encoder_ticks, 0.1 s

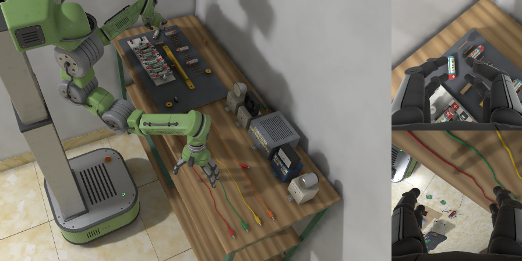R joints 52 -14 65 67 116 148 117, 331 -540 91, 1 -11 -99, 63 -77 9, 126, tips 18 -74 147, 18 74 147, -18 74 147, -18 -74 147. L joints 2 -16 52 80 123 106 -86, 559 314 91, 43 42 -80, 70 -72 0, 30, tips 18 23 146, 18 -23 147, -18 -23 147, -18 23 147. Torso joints 734. Base. Camera -49 -1109 1206, 33 52 -78, 88 -47 6
2635,1890,2788,2811,3363,3735,3378,126,18,-74,147,18,74,147,-18,74,147,-18,-74,147,2069,1861,2640,2960,3444,3249,1070,30,18,23,146,18,-23,147,-18,-23,147,-18,23,147,734,0,0,2048

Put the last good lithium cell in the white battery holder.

2636,1890,2788,2811,3363,3735,3377,126,18,-74,147,18,74,147,-18,74,147,-18,-74,147,2094,1909,2606,2914,3440,3225,1121,30,18,23,146,18,-23,147,-18,-23,147,-18,24,147,734,0,0,2048
